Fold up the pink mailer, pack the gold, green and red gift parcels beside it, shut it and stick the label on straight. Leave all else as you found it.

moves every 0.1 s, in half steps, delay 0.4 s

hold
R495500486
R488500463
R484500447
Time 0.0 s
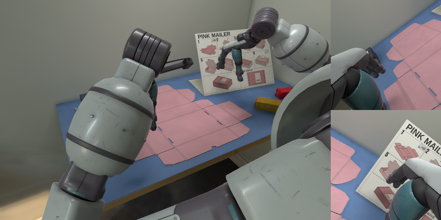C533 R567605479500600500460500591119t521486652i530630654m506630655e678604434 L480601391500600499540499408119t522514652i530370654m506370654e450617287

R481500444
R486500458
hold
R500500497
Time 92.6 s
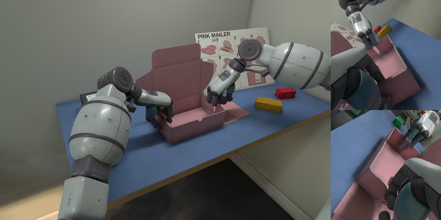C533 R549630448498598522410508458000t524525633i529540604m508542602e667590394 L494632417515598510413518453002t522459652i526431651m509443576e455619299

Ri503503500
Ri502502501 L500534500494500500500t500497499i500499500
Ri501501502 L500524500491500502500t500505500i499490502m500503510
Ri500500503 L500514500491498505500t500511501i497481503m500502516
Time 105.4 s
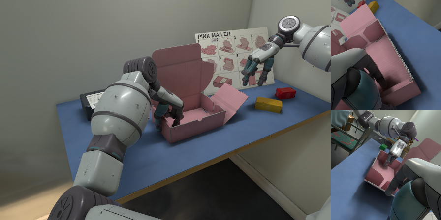C533 R587610462481598491411479459047t522507653i522594654m508554593e680583393 L498636419488599493413487452027t521475653i522412653m509444579e457612311

R494530503t499500500i499502500m500500501 Lt500494499i500501500
R497524503t499500500m500500501
Rt500502500i500502500 Lt500493499i500502500
Lt500492499i500503501m500500499
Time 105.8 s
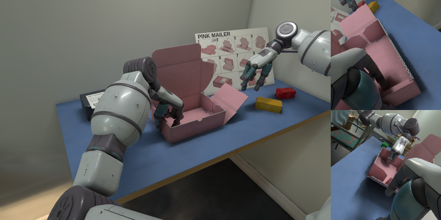C533 R586616462481598491411479459032t522521653i522592654m508554593e680586392 L498636419488599493413487452026t521476653i522413654m509445582e457612311

R497504503 Lm500499498
R497504503t500501500
R486498496 Lt500493499i500502500
R467488487 L494526500t500495499i500501500m500500501
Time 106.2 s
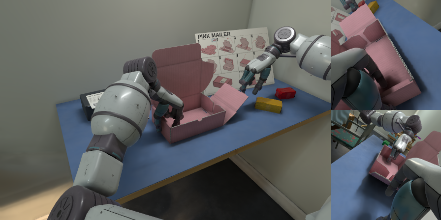C533 R586620462481598491411479459033t521521653i522594654m509554593e679587391 L498636419488599493413487452026t521476653i522412653m509445582e457612311

R447478478 L494528500t500496499i500499500m500501503
R439472474e487490509 Lt500496500i500498501m500501504
R433478471 Lm500501504
R429486470i499503501 Lt500492499i500502500
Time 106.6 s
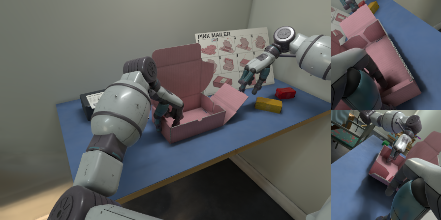C533 R584619461481598491411479459032t521522653i522594654m509554593e679588391 L498636419489599493413487452027t521476653i522413654m509444580e457612310

R426492470i499503501 Li500502500m500500499
R426498470i500503500 Lt500494499i500500501
R429498470 Li500501501
R438496473498500504500e477504505 Lt500492499i500502500m500500499
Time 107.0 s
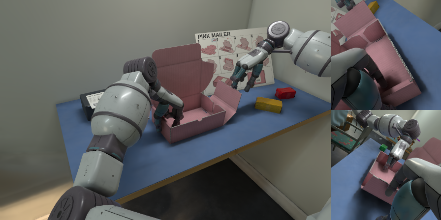C533 R572613454481598491411479459032t521522653i522593654m509554593e676586393 L498636419488599494413487452027t521476654i522413654m509446585e457612311

R443504476497500506500e480508502 Lt500493499
R446516479495500507500e477518499 Lt500494499i500500501
R449528479498500504500i499501500e477520499 Li500501501
R450534481503500497500 Lt500491499i500503500m500499499
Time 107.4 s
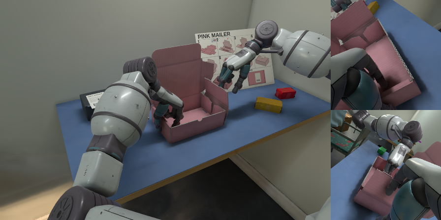C533 R556611446480598491412478459033t521522653i522595655m509554593e669588394 L498636419489599494413487452026t521476653i522413654m509445583e457612310

R457542485506500486500 Lt500492499i500502500m500499498
R464546490508500476500 Lt500493499i500501500
R473548494513500469500i499503501 Li500501501m500501500
R482550498516500467500 Lt500493499m500500501
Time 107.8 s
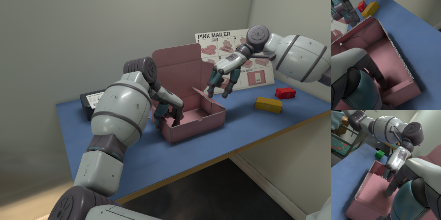C533 R547614442478597490412476459032t521522653i522593654m509554593e665590394 L498636419489599493413487452027t521476653i522413654m509445583e457612311

R489540499513500472500 Lt500492499i500503500m500500499
Ri500499500 Li500502500
R498508504 Lt500494499i500501500
R498506504501500499500i500498499 Lm500500501
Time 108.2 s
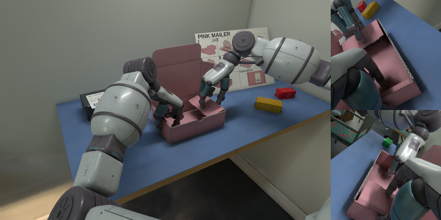C533 R541623439495600497409495458033t521522653i521596655m509554593e658589396 L498636419489599494413487452027t521476653i522413654m509445582e457612310

Lt500493499
R497504503500500500500i500498499 Lt500491499i500503500
Ri500498500 Lt500490499i500504500m500500499
R498506504500500497500i500496500 Lt501489499i501505500m500500498
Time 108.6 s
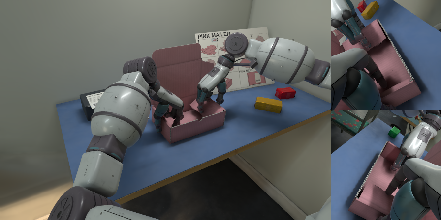C533 R541626439505600502409505458034t521521653i521596655m509554593e655587397 L498636419489599494413487452027t521476653i522413653m509445581e457613310

R498512504503500492500
R498516504506500486500i501495500e490482507 Lt500490499m500500498
R498518504506500483500i500499500 Lt500492499i500504500
R500516506505500485500t501507499i501495499m500500499 Lt500493499i500503501
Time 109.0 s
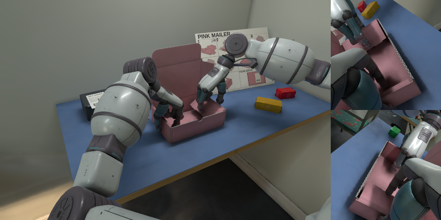C533 R541626439505600502409505458034t521521654i521596654m509554593e655587397 L498636419489599494413487452027t521476653i522413653m509445581e457612310

R501518507506500486500m500500497 Lt500494499i500502501m500500501
R501516507506500486500t500506499i500495500m500500497 Li500501500m500500502
R503514506505500487500i500495500m500500497 Lt500495499i500499500m500500504
R503514506505500490500t499503500 Lt500496500m500501504
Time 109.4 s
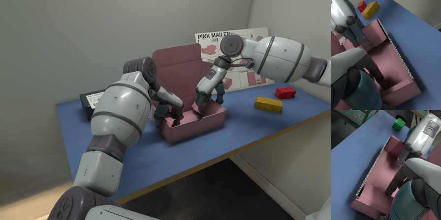C533 R541628440514599507410516458032t521521653i522593654m509554593e653584398 L498636419489599494413487452026t521475653i522413653m509445579e457612310

R503514506503500492500t500504500i501495500 Lt500495500i500500501m500501504
R503512506502500493500t500504500 Lt500492499i500503501m500500502
R503510506t500504500i500496500 Lm500499499
Rt500504500i500496500 Lt500493499m500499497
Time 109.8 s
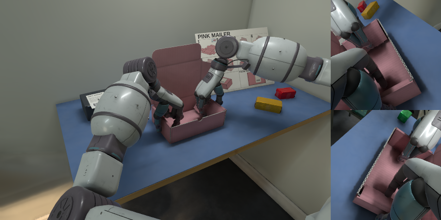C533 R542631440524597511412526459023t522528653i522588654m509554589e650582399 L498636419489599494413487452027t521476653i522412653m509445582e457612310

R501506504i500495499 Lt500494499i500500501m500500498
R503506506t500504499i501495499 Lt500496499i500499500m500501501
Ri501495499 Lm500501503
R501506504 Lt500497500i499498501m500500504
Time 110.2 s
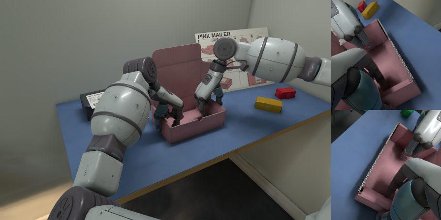C533 R543632441526596512413529460018t522532653i523585654m509554589e649581399 L498636419489599494413487452026t521476653i522413654m509445583e457612311

Lt500495500i499499501m500500504
Rt500502500i500495499m500500499 Lt500491499i500503501m500500501
Li500503500m500500497
Rt500503500i500494499 Lt500493499i500501500
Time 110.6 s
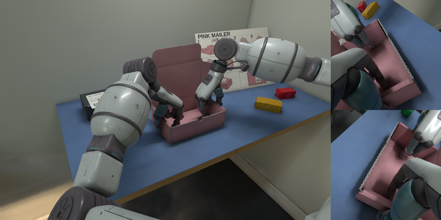C533 R543632441526596512413529460014t522535652i523584654m509554589e649581399 L498636419489599494413487452027t521476653i522413653m509446584e457613310

Rt500504500i501493499m500500499 Lt501495499i500499500
Rt500505499i501492499 Lt500496500m500500501
Rt500507498i501490498m500500499 Lt500496499m500500502
Rt501508498i502489498m500500499 Lt500493499i500502501
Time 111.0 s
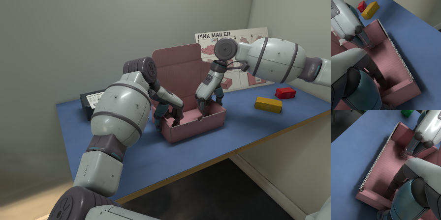C533 R544632441526596512413529460013t522535652i523583654m509554588e649581399 L498636419489599494413487452026t521476653i522413654m509445585e457612310

Rt501509498i502488497m500500499 Lm500500499
Rt501510498i502487497m500500499 Lt500491499i500503501m500500497
Rt501511498i502486497m500500499 Li500503500m500500496
Rt501512497i502485496m500500499 Lt500492499i500502500
Rt501513497m500500499 Lt500494499i500501500m500499499
Rt501514496i502484495m500500499 Lt501495500i500500501m500500501
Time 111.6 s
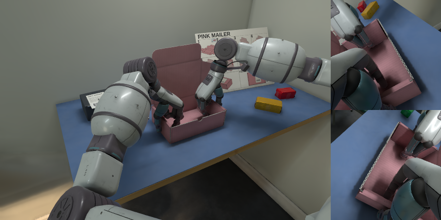C533 R543632441526596512413529460011t522536652i523582654m509554586e649582399 L498636419489599494413487452026t521476653i522413653m509445584e457612310

Rt502516496i503483495m500500498 Lm500500502
Ri503482495 Lt500493499i500501501
Rt502517495i503482495 Lt500493499
Lt500495499i500499501
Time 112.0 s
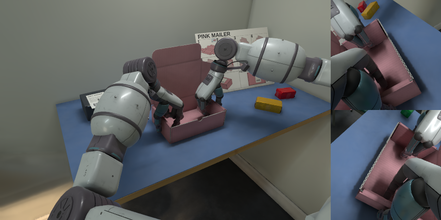C533 R543632441526596512413529460010t522537652i523581654m509554585e649582399 L498636419489599494413487452026t521476653i522413653m509445581e457613310

Rt502519495i503483495m500501499 Lm500500502
Rt502520494i503484495 Lt500496500i499498501m500500503
Rt502521494i502484495m500501499 Li499497501m500500504
R496504501t502522493i502484494m500500499 Lt500497500m500500504
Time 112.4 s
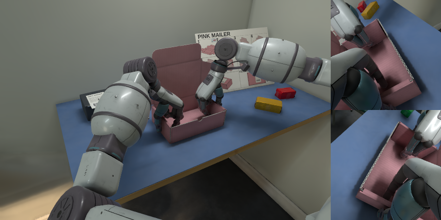C533 R544632441526596512413529460007t522539652i524577654m509554583e650582399 L498636419489599494413487452027t521476654i522413654m509445583e457612311

Rt502523492i502484494
Rt503524491m500500498 Lm500500503
Rt503525491i502487495 Li499496501
Rt503526491i502486495
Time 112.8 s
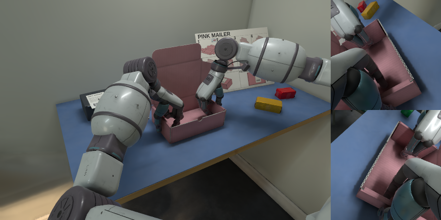C533 R544632442526596512413529460002t522541652i525571653m509555582e650581399 L498636419489599494413487452027t521477654i522413654m509445586e457612311

Rt504526490i503485494m500500499 Lm500500501
Rt504527489i503484493m500500499
Rt504528489
R494508500499498501500m500500499 Lm500500501
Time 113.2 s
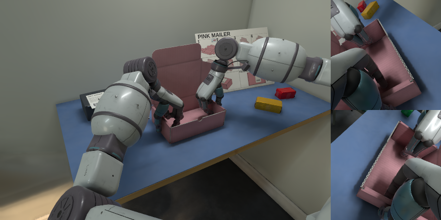C533 R544632442527596512413529460000t522543652i525567652m509556581e650581399 L498636419488599493413487452027t521477654i522413654m509446590e457612311

R496514501497498506500
R497520503495500510500
R500526503494500511500
R500528503494500508500t504527490i502486494
R500528503t502526490i503483493
hold
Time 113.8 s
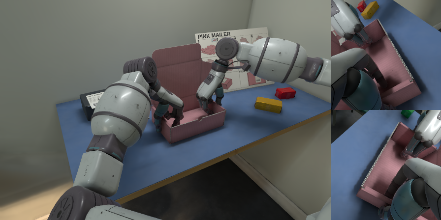C533 R544632442525596512413527459000t522543652i525567652m509556579e650582399 L498636419488599494413487452027t521477654i522413654m509446591e457612311

hold
hold
hold
R501522504495500510500t501514496i501492497m500499501
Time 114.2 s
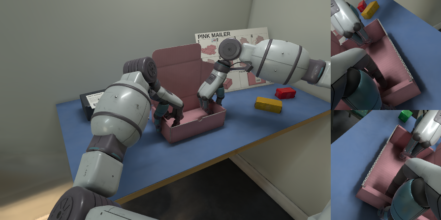C533 R544633442520598510412522458000t522542652i525565651m509558578e652584398 L498636419488599494414487452027t521476654i522412654m509446591e457612310

R504514504491500517500t500501500i500499500m500500501
R505504506488500522500t500500499i500501500
R507492507487502525500t500501499i500502500m500499500
R510482508487502525500t500502499e534516490
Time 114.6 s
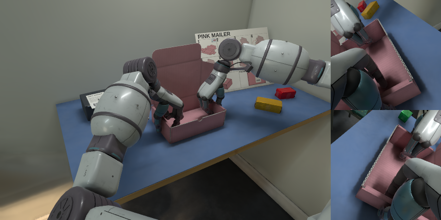C533 R544633442520598510412522458000t522541652i526565651m509557578e652584398 L498636419488599494414487452027t521476654i522412654m509446591e457612310

R510478508486502526500t500501500i499503501m500498500e532514490
R505484509486500529500t500497500i499504500
R504494507486500529500i499503500
R504510504489500524500
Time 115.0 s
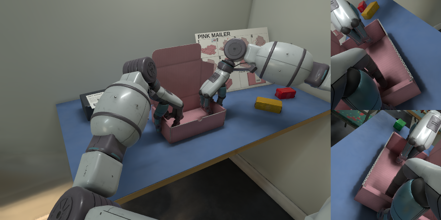C533 R544632441507600504410508457005t522537653i526565651m509559579e656588397 L498636419489599494413487452027t521476654i522412654m509446591e457613310

R503520506492500515500i499504501m500499505
R498526504t500500501i499506502m500500505
R496532501500500497500i499507502m500499505
R496536501502500493500m500499505
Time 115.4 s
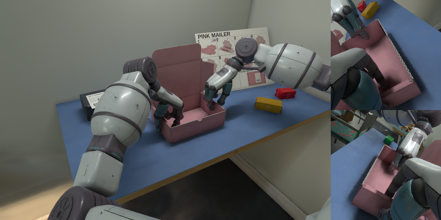C533 R545628442487599494410486458007t522536652i525570652m509557579e662592394 L498636419489599494413487452027t521476654i522413654m509446591e457612310

R496544501502500493500m500499507
R497544503m500499508
R499544501497500494500i500501500m499499510
Rm499500511
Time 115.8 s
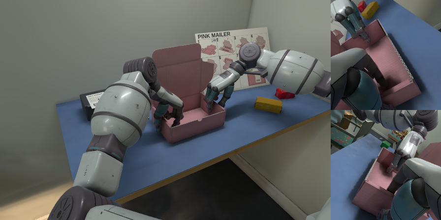C533 R545630442481598492412479458011t522535653i524576654m509556581e663596393 L498636419488599494413487452027t521476654i522413654m509446591e457612311

Rm499500512
R496542501t500498500i500502501m500498516
R496536501t500495500i499506501m499502521 L496522501t500500499i499495501
R496528501t500492500i499509500m499504521 L496518501t500504500i499491501m500500501
